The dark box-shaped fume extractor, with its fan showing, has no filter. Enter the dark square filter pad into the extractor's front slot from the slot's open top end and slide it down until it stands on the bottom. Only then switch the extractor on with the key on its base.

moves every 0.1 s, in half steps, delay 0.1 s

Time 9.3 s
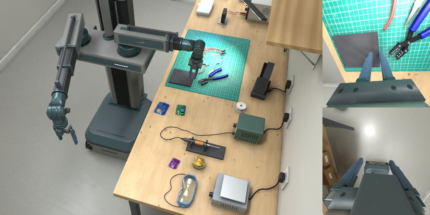C551 R370844476500600500405500531080e369782501 L542844591492600503595509469021e523782597

R498504501 L498504501
R498506501 L500506503
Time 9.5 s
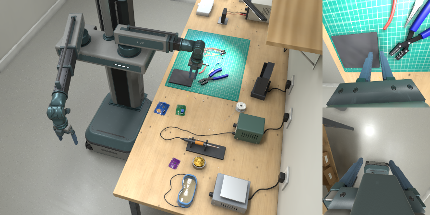C551 R370845476500600500405500531080e369783501 L542845591492600503595509469021e523783597

R498506501 L500506503
R498508501 L498508501
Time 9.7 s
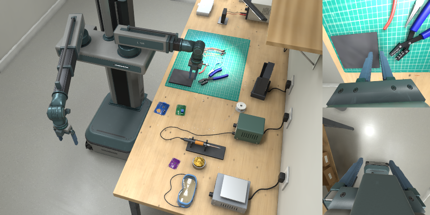C551 R370846476500600500405500531080e369783501 L542846591492600503595509469021e523783597

R498508501 L498508501
R498508501 L498508501
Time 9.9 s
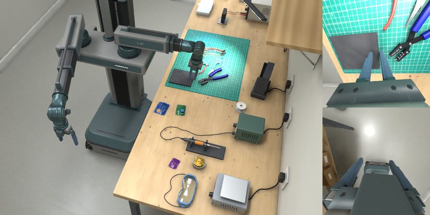C551 R370847476500600500405500531080e368784501 L542847591492600503595509469021e523784597

R498506501 L498506501
R498506501 L498506501
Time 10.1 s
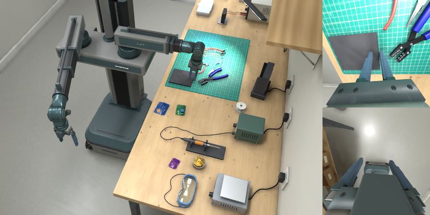C551 R370848476500600500405500531080e368785501 L542848591492600503595509469021e523785597

R500506503 L498508501
R501506502 L500508500
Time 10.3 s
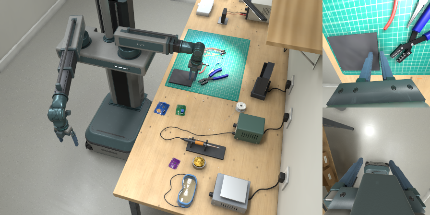C551 R370849476500600500405500531080e368786501 L542849591492600503595509469021e524786597

R500494500e500496500 L500494500e500496500
hold
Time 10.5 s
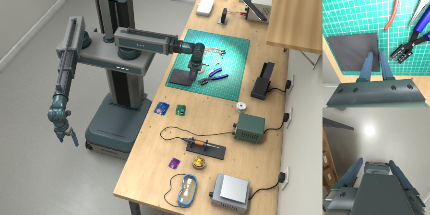C551 R370850477500600500405500531080e369787501 L542849591491600503595509469021e524787596

hold
hold
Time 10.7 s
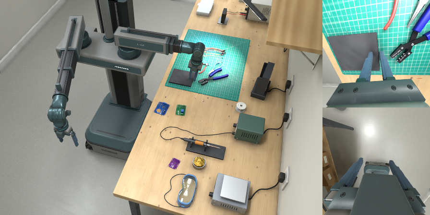C551 R370849476500600500405500531080e368786501 L542849591491600503595509469021e524786596

hold
L500498503500500500479
hold
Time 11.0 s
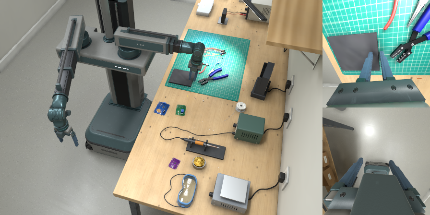C551 R370849476500600500405500531080e368786501 L542849591491600503595509469021e524786596

hold
hold
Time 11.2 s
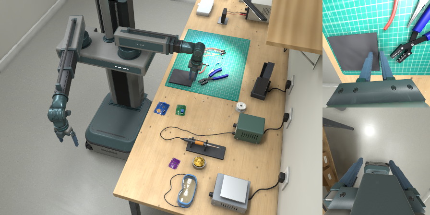C551 R370849476500600500405500531080e368786501 L542849591491600503595510469020e524786597

hold
hold
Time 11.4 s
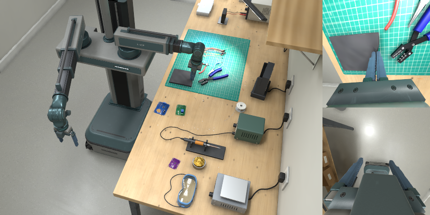C551 R370849476500600500405500531080e368786501 L542849591491599503595510469001e524786597

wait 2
R498496501 L503496500
R498486501e500488500 L503488500e497488500
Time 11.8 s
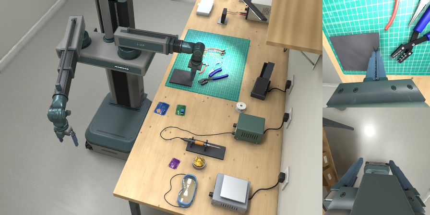C551 R370849476500600500405500531080e368786501 L542849591491599503595510469001e524786597

R501472502e500476500 L503474500e497476500
R501458502e500462500 L502460499e498462501
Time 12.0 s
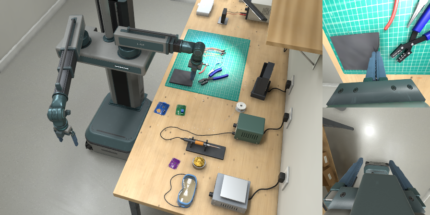C551 R370848476500600500405500531080e368785501 L542848591491600503595510469001e524785597

R498448501e500456500 L498448501e500456500
R498440501e500454500 L498440501e500454500
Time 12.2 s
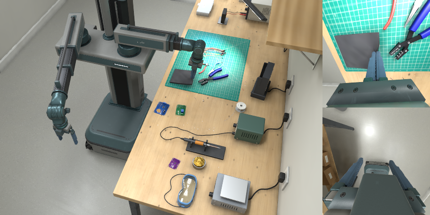C551 R370843476500600500405500531080e369782501 L542843591491600503595510469001e524782596

R498440501e500454500 L498440501e500454500
R498438501e500456500 L498438501e500456500
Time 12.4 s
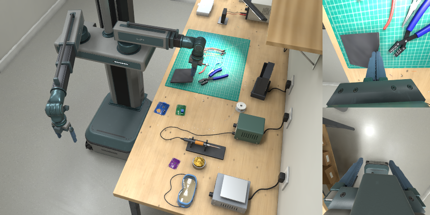C551 R370838476500600500405500531080e368776501 L542838591491600503595510469001e524776596

R498442501e500456500 L500442503e498456501
R498440501e500456500 L500440503e498456501
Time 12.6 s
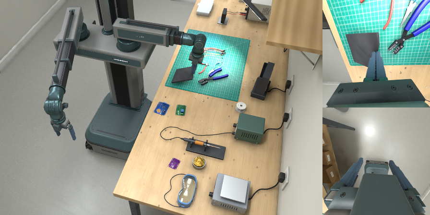C551 R370833476500600500405500531080e368771501 L542833591491599503595510469001e524771596

R498438501e500456500 L498438501e498456501
R498440501e500456500 L498440501e498456501
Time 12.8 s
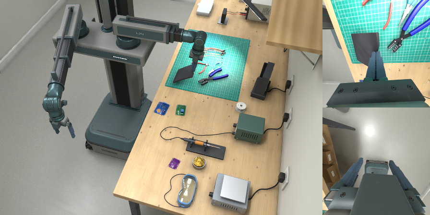C551 R370828476500600500405500531080e368766501 L542828591491599503595510469001e524766596

R498440501e500456500 L498440501e498456501
R500440503e500456500 L498440501e498456501
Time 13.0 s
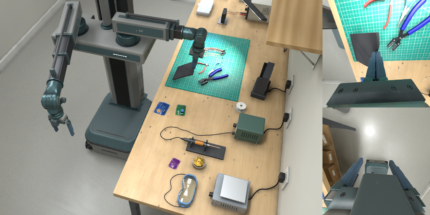C551 R370823476500600500405500531080e368761501 L542823591491599503595510469001e524761596

R500442503e500456500 L498442501e498456501
R498444501e500456500 L498444501e498456501
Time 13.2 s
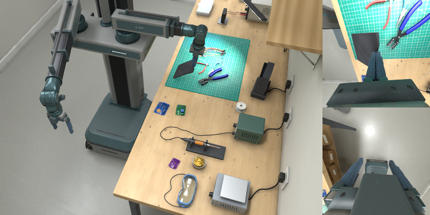C551 R370818476500600500405500531080e368756501 L542818591491600503595510469001e524756596

R498452501e500456500 L498452501e496456501
R497468503e500470500 L498468501e497470503
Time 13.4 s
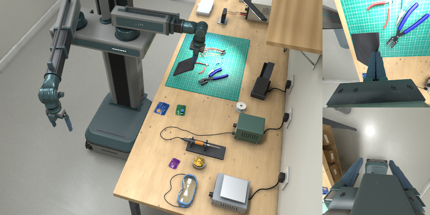C551 R370813476500600500405500531080e368751501 L542813591491600503595510469001e524751596

hold
R498498501
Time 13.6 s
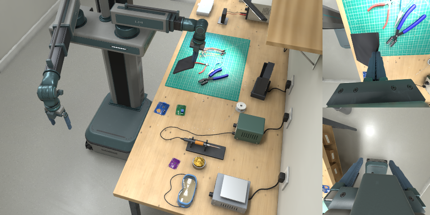C551 R370810476500600500405500531080e368748501 L542810591491600503595509469001e524748596

hold
hold
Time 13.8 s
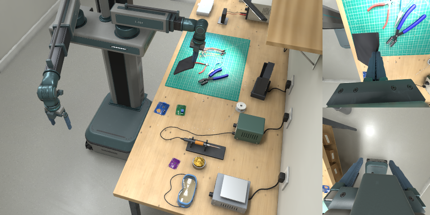C551 R370810476500600500405500531080e368748501 L542810591491600503595509469001e524748596

hold
hold
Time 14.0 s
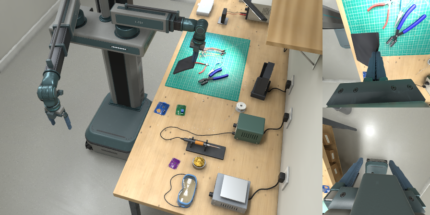C551 R370810476500600500405500531080e368748501 L542810591491600503595509469001e524748596

L517498496497502490500
L540498489494502479500
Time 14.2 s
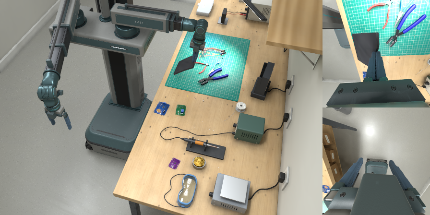C551 R370810476500600500405500531080e368748501 L543810591492600503595509469001e524748596

L559496484490504472500
L569494478489504468500
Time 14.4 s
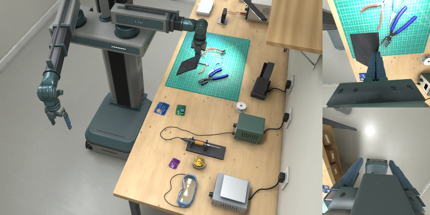C551 R370810476500600500405500531080e368748501 L548810589501600500595499468001e523748596

L575488475487504464500
L575482473485504463500
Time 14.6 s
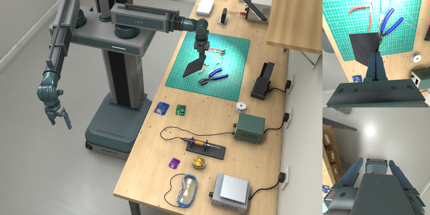C551 R370810476500600500405500531080e368748501 L556810586513599496593486466001e524748596

L573476472485504463500
L569470470485504463500
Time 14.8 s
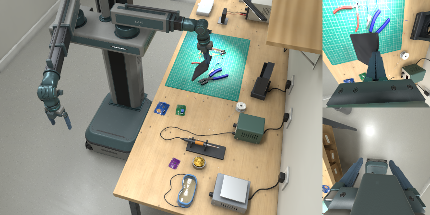C551 R370810476500600500405500531080e368748501 L564808583526596490590473466001e524748597

L567464472485504463500
L564458471485504463500
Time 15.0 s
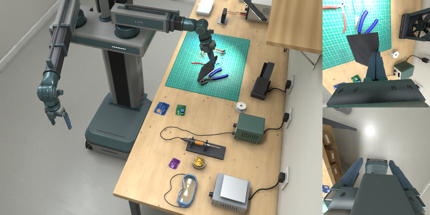C551 R370810476500600500405500531080e368748501 L572805579538591485585459467001e524748597

L563452473485504463500
L563448473485504463500
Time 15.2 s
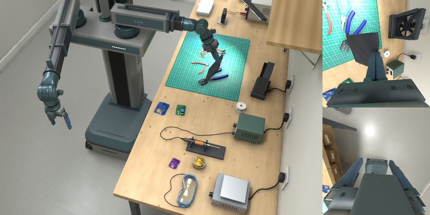C551 R370810476500600500405500531080e368748501 L579801576549585480578447468001e524748597

L568444476485504463500
L576438480485502463500
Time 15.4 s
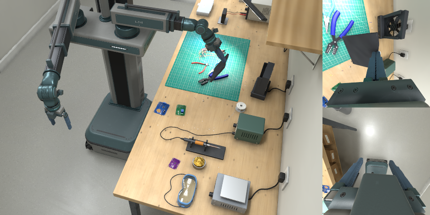C551 R370810476500600500405500531080e368748501 L586795573559576474570435470001e524748597

L585434488484502464500
L589430492484500464500
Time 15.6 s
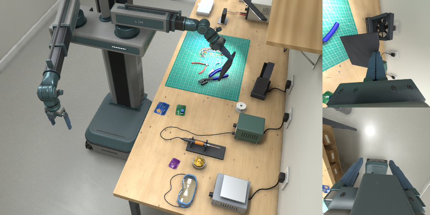C551 R370810476500600500405500531080e368748501 L594789571569566470561425473001e526748597

L592426500484498464500
L591426504484498464500
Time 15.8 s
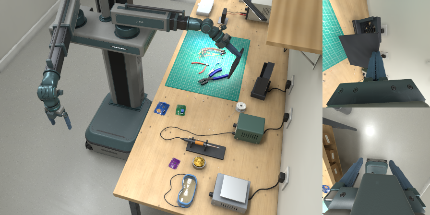C551 R370810476500600500405500531080e368748501 L604782570577555467550416478001e531748597

L589422508484500464500
L582422509487500464500
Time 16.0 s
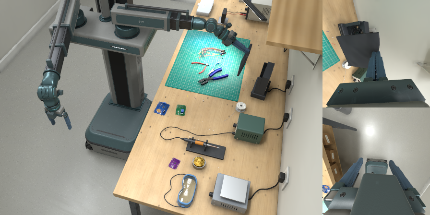C551 R370810476500600500405500531080e368748501 L614775570583543464540410483001e537748598

L559428506488500469500
L532442502490500475500
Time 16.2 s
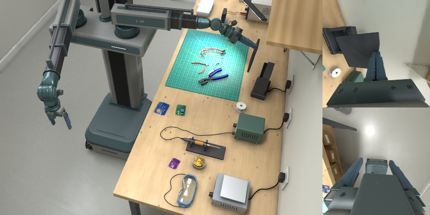C551 R370810476500600500405500531080e368748501 L623767571587531462528405488001e543748600

L511462501493500485500
L503478500497502493500
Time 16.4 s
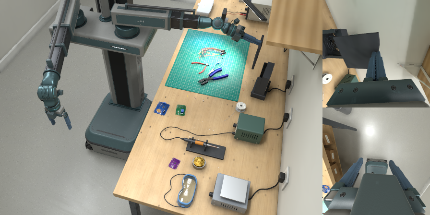C551 R370810476500600500405500531080e368748501 L626762571589523461521403491001e545748600

hold
L497494500499500498500
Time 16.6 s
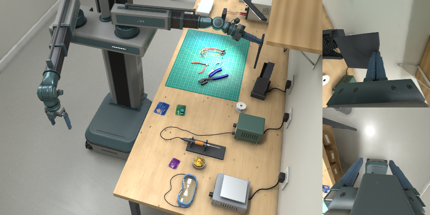C551 R370810476500600500405500531080e368748501 L626761571589521460519402492001e546748601

hold
hold
